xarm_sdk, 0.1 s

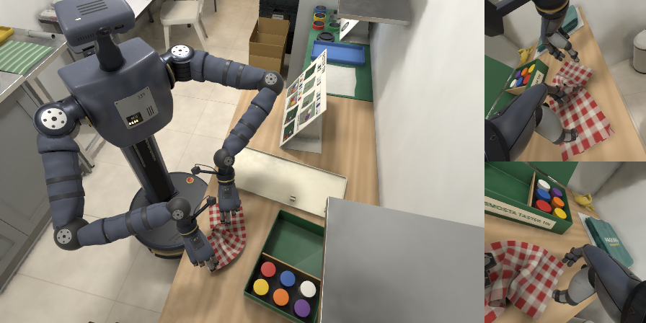R 573 -95 56, -1 0 -100, 99 -14 -1, 60, tips 15 10 125, 23 84 125, 6 84 126, -10 40 66, -21 39 60. L 487 57 48, 0 0 -100, -81 58 0, 60, tips 15 -9 124, 24 -84 125, 6 -84 125, -10 -40 66, -21 -39 59. Base. Camera 874 -206 1002, -44 40 -81, 67 74 0
right.set_servo_cartesian([573.1, -94.8, 56.1, -179.6, -0.1, 82.2])
right.set_gripper_position(527)
right.move_thumb(15.0, 9.6, 124.5)
right.move_index(23.4, 84.1, 125.4)
right.move_middle(6.0, 84.0, 125.6)
right.move_ring(-9.9, 40.0, 65.9)
right.move_little(-21.0, 38.8, 59.7)
left.set_servo_cartesian([486.9, 56.6, 47.8, 179.7, 0.1, -125.5])
left.set_gripper_position(531)
left.move_thumb(15.1, -9.2, 124.3)
left.move_index(23.8, -84.2, 125.0)
left.move_middle(6.2, -84.1, 125.1)
left.move_ring(-9.6, -40.4, 66.0)
left.move_little(-21.4, -39.5, 59.0)
base.move(0.0, 0.0, 0.0)

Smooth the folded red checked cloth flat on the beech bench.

right.set_servo_cartesian([574.3, -87.5, 53.3, -180.0, 0.1, 81.6])
right.set_gripper_position(526)
right.move_thumb(15.0, 9.4, 124.5)
right.move_index(23.4, 84.3, 125.4)
right.move_middle(6.0, 84.2, 125.6)
right.move_ring(-9.9, 40.0, 65.7)
right.move_little(-20.7, 38.8, 59.8)
left.set_servo_cartesian([486.7, 56.0, 48.0, 179.7, 0.2, -125.6])
left.set_gripper_position(530)
left.move_thumb(15.1, -9.4, 124.3)
left.move_index(23.8, -84.3, 124.9)
left.move_ring(-9.7, -40.7, 65.1)
left.move_little(-20.9, -39.6, 58.6)
base.move(0.1, 0.0, 0.0)
